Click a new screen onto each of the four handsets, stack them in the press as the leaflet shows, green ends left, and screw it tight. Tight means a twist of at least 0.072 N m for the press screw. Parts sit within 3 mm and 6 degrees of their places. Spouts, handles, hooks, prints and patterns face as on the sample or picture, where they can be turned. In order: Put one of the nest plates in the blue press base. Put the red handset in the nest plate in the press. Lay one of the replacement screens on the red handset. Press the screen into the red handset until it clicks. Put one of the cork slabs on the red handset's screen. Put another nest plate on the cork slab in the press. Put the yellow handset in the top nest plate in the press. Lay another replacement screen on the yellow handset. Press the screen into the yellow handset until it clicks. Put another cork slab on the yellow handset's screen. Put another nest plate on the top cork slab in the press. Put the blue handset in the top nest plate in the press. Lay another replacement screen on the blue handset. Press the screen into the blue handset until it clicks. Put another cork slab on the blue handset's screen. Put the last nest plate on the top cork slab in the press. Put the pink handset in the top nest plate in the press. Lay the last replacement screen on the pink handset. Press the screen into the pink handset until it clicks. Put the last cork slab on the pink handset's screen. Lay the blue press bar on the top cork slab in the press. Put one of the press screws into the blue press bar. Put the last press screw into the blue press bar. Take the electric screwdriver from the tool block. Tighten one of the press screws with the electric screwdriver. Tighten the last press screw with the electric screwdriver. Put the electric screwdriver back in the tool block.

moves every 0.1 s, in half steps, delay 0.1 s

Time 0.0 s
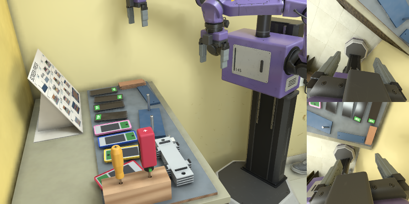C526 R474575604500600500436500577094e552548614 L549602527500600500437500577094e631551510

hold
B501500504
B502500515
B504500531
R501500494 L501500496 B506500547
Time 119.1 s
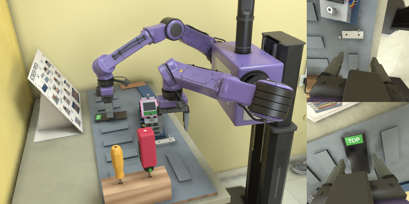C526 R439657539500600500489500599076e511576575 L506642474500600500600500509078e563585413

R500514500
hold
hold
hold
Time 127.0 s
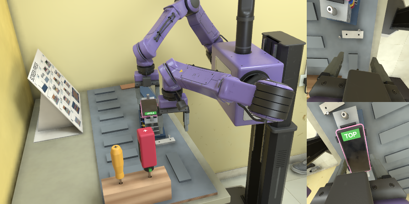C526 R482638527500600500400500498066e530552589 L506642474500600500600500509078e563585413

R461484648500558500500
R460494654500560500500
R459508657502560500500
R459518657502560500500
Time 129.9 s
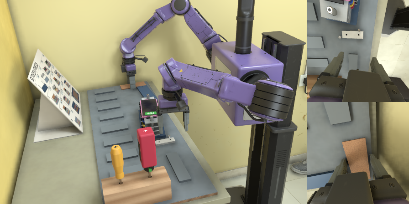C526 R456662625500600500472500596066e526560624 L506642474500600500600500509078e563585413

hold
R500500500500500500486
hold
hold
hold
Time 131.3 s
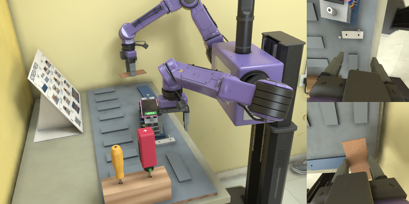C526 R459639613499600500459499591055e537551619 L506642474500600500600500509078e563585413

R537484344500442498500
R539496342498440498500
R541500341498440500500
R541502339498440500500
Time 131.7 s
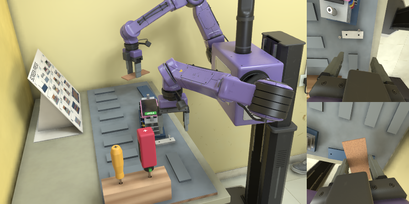C526 R466634589500600501432499573055e540548614 L506642474500600500600500509078e563585413

R541502341498440500500
R541502341498440498500
R539502342498440498500
R539502340500440498500
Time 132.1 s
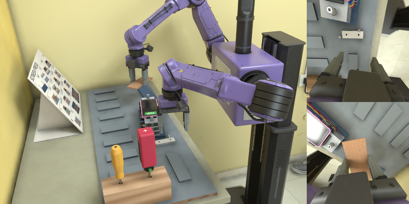C526 R473634563499600501411499546055e538548606 L506642474500600500600500509078e563585413

R539502340500440500500
R539504344498442500500
R537508356498446498500
R531518381498456498500
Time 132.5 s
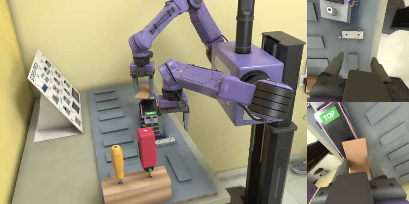C526 R479634537500600501401499513055e534550593 L506642474500600500600500509078e563585413

R521528418498468498500
R512530451498480500500
hold
hold
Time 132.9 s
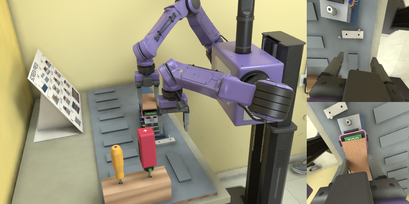C526 R484637521500600501400500492055e530554584 L506642474500600500600500509078e563585413

R502502498
hold
hold
R500506500
R502514500
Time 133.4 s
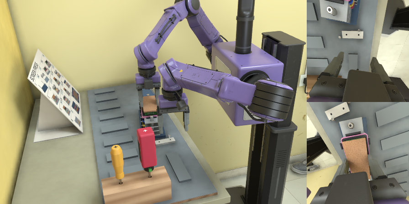C526 R484639520500600500400500490055e529554584 L506642474500600500600500509078e563585413

R502518500
R500516500
R500510500
hold
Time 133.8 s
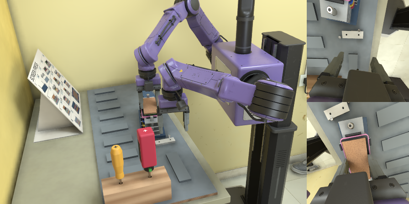C526 R484641519500600500400500490055e529555583 L506642474500600500600500509078e563585413

R500502500498500500500
R500500500
hold
hold
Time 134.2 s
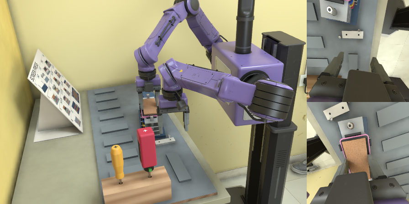C526 R484642519500600500400500490055e529555583 L506642474500600500600500509078e563585413

R500500500500500500511
hold
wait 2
R500494500
R500484500
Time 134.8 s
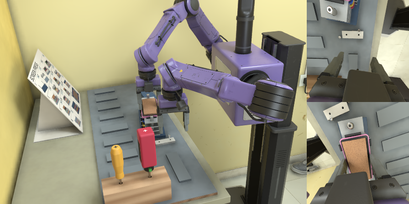C526 R484642519500600500400500490066e529555583 L506642474500600500600500509078e563585413

R499474508
R500468524
R499470555500496500500
R497480592500492500500
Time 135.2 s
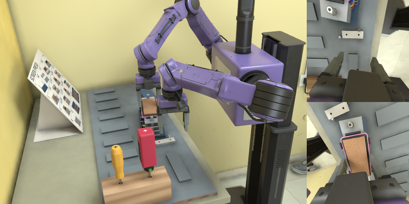C526 R484638521500600500400500490066e530554585 L506642474500600500600500509078e563585413

R494492625500488498500
R492498647500488498500e515490619
R491500657500486500500e521496626
R494500661502486500500e527504627
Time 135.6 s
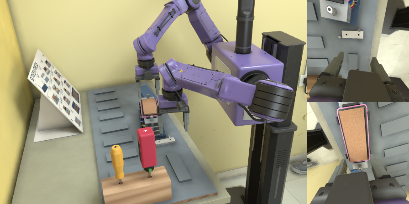C526 R483636538500600499401500485066e532550600 L506642474500600500600500509078e563585413

R494504661502486500500
R494510661502486500500
R493524659502486500500
R493542655502486500500
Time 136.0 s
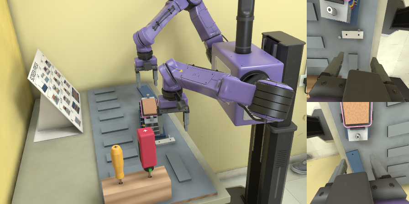C526 R481636565500600499403500477066e537552621 L506642474500600500600500509078e563585413

R495550632502488500500
R496546600502492500500
R498532563502494500500
R499518533
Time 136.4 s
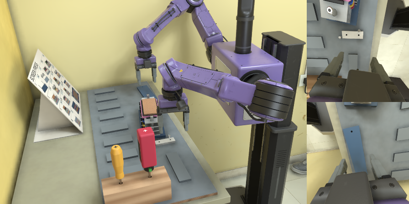C526 R479643588500600499405500470066e541558637 L506642474500600500600500509078e563585413

hold
hold
hold
R498516502502500500500
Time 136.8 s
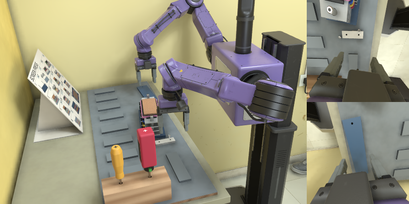C526 R479645592500600499405500469066e541559640 L506642474500600500600500509078e563585413

R498534502
R498558502e472514501
R498570500e468518501
R500566500e469518499
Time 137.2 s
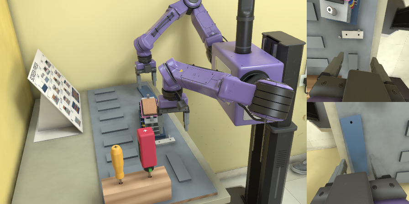C526 R479652592500600500405500469066e539560639 L506642474500600500600500509078e563585413

R500554500e475514498
R502536500e484508499
R502524500e488506498
R500514500e494504499
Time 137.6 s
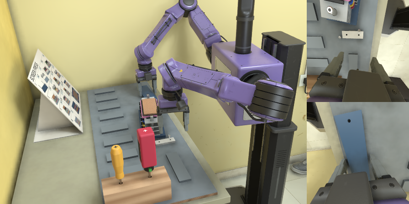C526 R479660592500600500405500469066e534563639 L506642474500600500600500509078e563585413

Re496502501
hold
hold
hold
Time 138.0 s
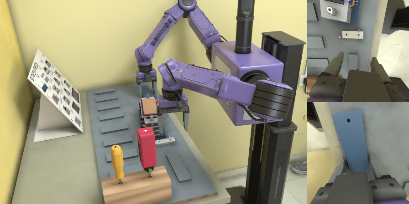C526 R479662592500600500405500469066e533563639 L506642474500600500600500509078e563585413

hold
R500500500500500500483
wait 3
R500490500500502500491
R500474500
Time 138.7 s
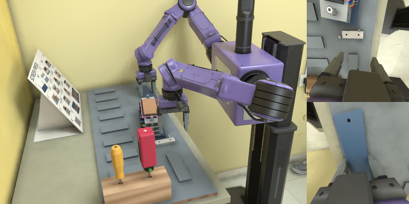C526 R479662592500600500405500469055e533563639 L506642474500600500600500509078e563585413

R500442500
R502406500
R501380494
R501372484e545472491
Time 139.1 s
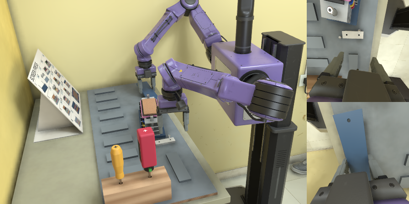C526 R479654592500600500405500470055e537561639 L506642474500600500600500509078e563585413

R503392455500502500500e524472474
R505426420500506500500e491484467
R506460386500510500500e458492456
R507482359500512500500e445490434
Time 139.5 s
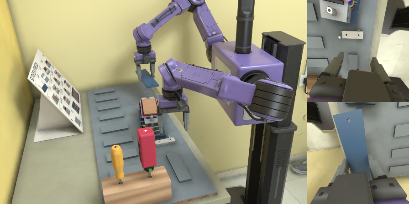C526 R479636586500600500404500471055e542556636 L506642474500600500600500509078e563585413

R508492347500514500500
R508498339498514500500
R510500336498514500500
R512500336498514500500
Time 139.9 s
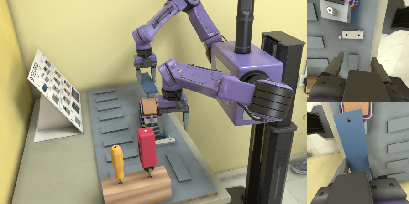C526 R481634562500600501402500478055e534554622 L506642474500600500600500509078e563585413

R511500340498514500500
R509500345498514500500
R509506367498512500500
R508516397498508500500e479518422
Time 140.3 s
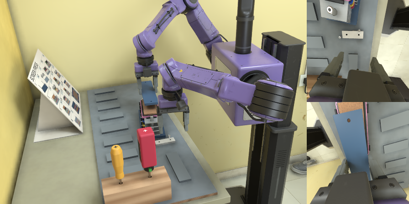C526 R483634536500600501401500486055e529552600 L506642474500600500600500509078e563585413

R504518437498506500500
R501512469
hold
R500500498
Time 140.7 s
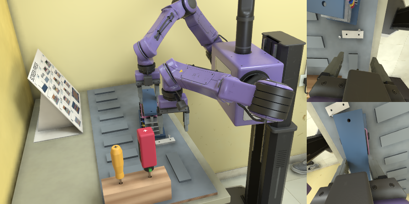C526 R484636522500600501400500490055e527555589 L506642474500600500600500509078e563585413

hold
hold
R500506500
R500512500
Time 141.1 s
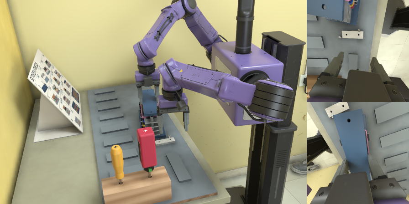C526 R484637522500600500400500491055e526555589 L506642474500600500600500509078e563585413

R502516500
R500514500
R500510500
hold
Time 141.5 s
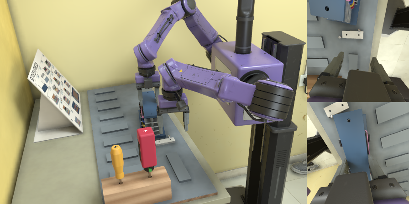C526 R484639522500600500400500491055e526555588 L506642474500600500600500509078e563585413

hold
hold
R500502500500500500514 L500500500500500500460
L500500500500500500460
L500500500500500500460
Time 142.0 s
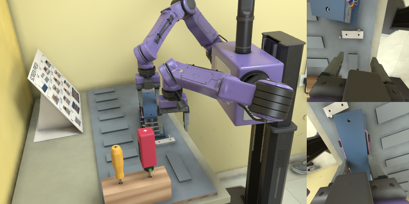C526 R484640522500600500400500491055e526556588 L506642474500600500600500509072e563585413

L500500500500500500478
hold
hold
R502494502 L498500502
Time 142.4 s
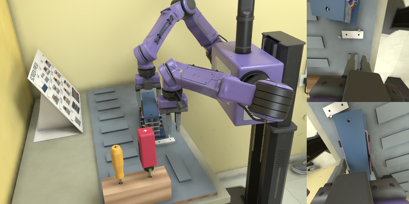C526 R484640522500600500400500491069e526556588 L506642474500600500600500509019e563585413

R502484502 L499500506
R496470511 L496504513
R488458524 L496510523
R472458553 L493516534
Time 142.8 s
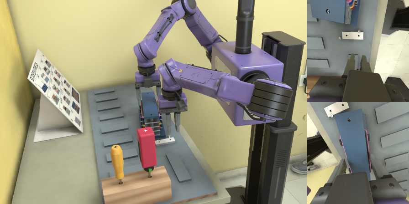C526 R484637522500600500400500491069e526555589 L505643475500600500600500509019e563585413

R456470588 L491524544
R442486619 L488528553
R435496636 L487530557
R430500643 L489530555
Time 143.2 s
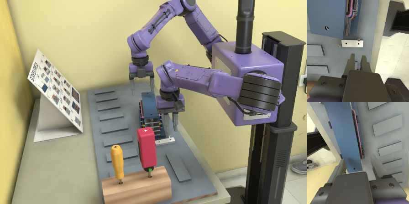C526 R476632537500600500400500491069e527554598 L504647482500600500600500509019e557582417

R430500645 L491526544
R430500643e491524584 L493522534e467498520
R430500643 L496514523
R430500641 L498508514
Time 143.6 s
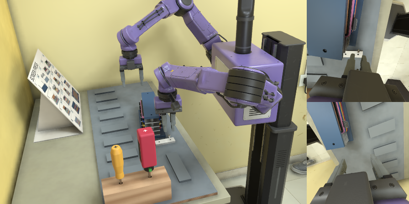C526 R464632561500600500400500491069e525556613 L502651489500600500600500509019e550579422

R433500638
R442500619 L500502502
R458500590 L500500500
R473500557
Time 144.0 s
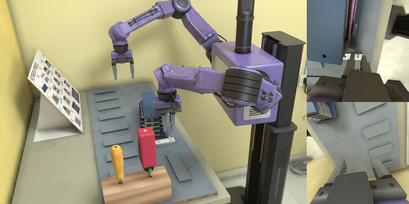C526 R453632582500600500400500491069e524561624 L502652491500600500600500509019e548580423

hold
hold
hold
hold
L502512500
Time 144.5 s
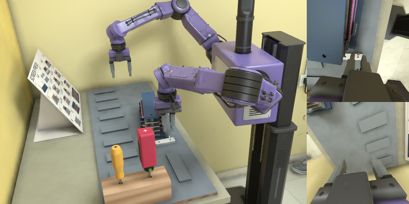C526 R450632587500600500400500491069e523563626 L502652491500600500600500509019e548580423

L502524500
L502532500
L502530500
R500500500 L500526500
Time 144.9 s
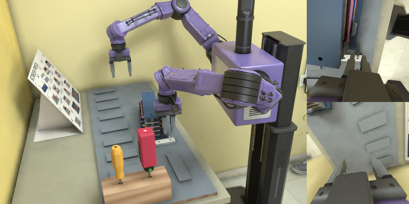C526 R450632587500600500400500491069e523563626 L502655491500600500600500509019e547580423

L500520502
L500514502
hold
hold
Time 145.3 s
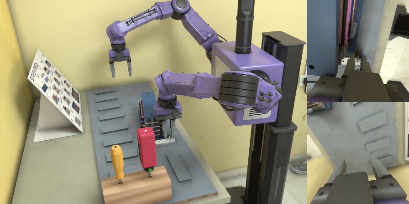C526 R450632587500600500400500491069e523563626 L502658491500600500600500509019e546582423

hold
hold
L500500500500500500488
hold
hold
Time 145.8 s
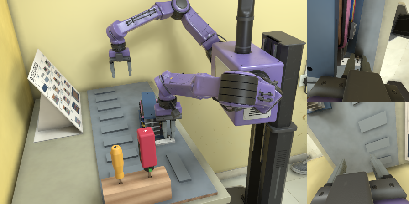C526 R450632587500600500400500491069e523563626 L502659491500600500600500509010e546582423

hold
L502490500
L502474500500500500497
L500444500500500500505e516484499
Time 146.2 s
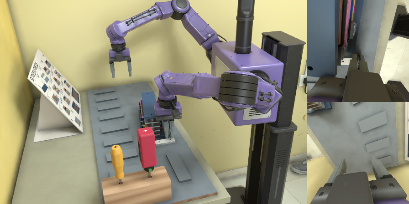C526 R450632587500600500400500491069e523563626 L502658491500600500600500509008e546582423

L500408500e525472502
L497382509e526460512
L491370522e517448528
L484388551e492442552
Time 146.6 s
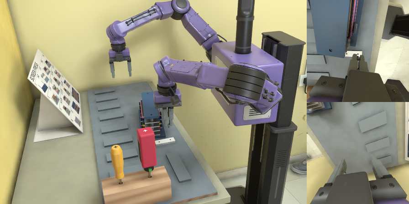C526 R450632587500600500400500491069e523563626 L502643491500600500600500509008e550578423

L471420586e462444579
L460456618e438450603
L452482640e424464620
L449496650e422476630
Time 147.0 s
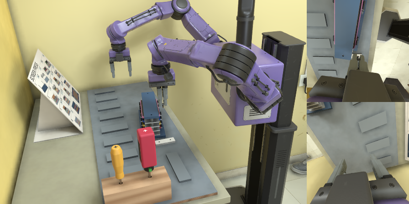C526 R450632587500600500400500491069e523563626 L497630505500600499600500509008e545568434

L448500654e427490637
L450502654e435502638
L451504648e445512637
L458510628e456518619
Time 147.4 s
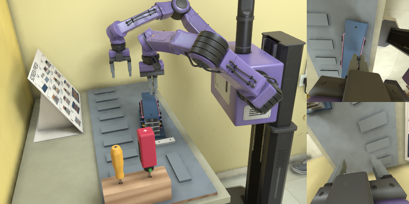C526 R450632587500600500400500491069e523563626 L487629530501600499600499509008e532565457

L469518596e468522590
L479522560
hold
L495508509
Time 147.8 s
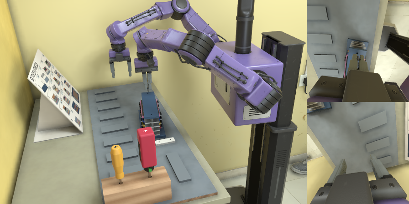C526 R450632588500600500400500491069e523563626 L482632546500600499600500509008e526568474

hold
hold
hold
L500512500
L500522498
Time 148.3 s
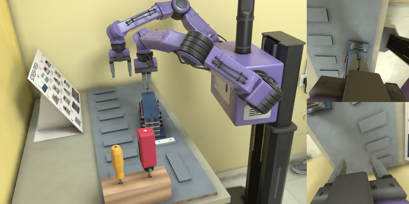C526 R450632587500600500400500491069e523563626 L482632546500600500600500509008e525569475

L500526498
L500524498
hold
hold
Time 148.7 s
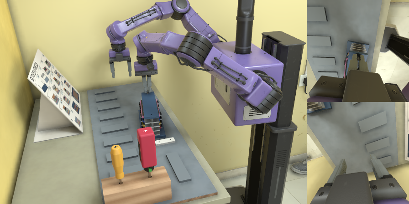C526 R450632587500600500400500491069e523563626 L482636546500600500600500509008e524570475

hold
hold
L500502500500500500511
hold
